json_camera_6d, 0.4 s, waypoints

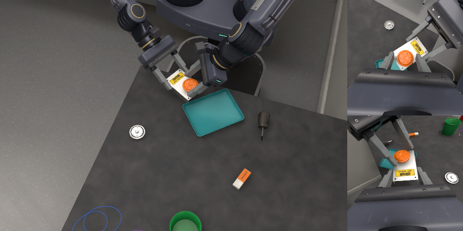R 11 -109 1141, 59 79 15, -72 60 -33, 64. L 49 -93 1104, -59 45 67, -9 -87 49, 60. Camera 1832, -2 -50 -87
{"right": {"position": [0.011, -0.109, 1.141], "rotation": [0.355, -0.088, -0.931, -0.724, 0.604, -0.333], "gripper": 0.064}, "left": {"position": [0.049, -0.093, 1.104], "rotation": [-0.802, -0.229, -0.551, -0.092, -0.865, 0.493], "gripper": 0.060}}

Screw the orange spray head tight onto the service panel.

{"right": {"position": [0.011, -0.110, 1.140], "rotation": [0.354, -0.089, -0.931, -0.724, 0.604, -0.333], "gripper": 0.054}, "left": {"position": [0.048, -0.092, 1.105], "rotation": [-0.925, 0.027, -0.379, -0.223, -0.847, 0.483], "gripper": 0.060}}
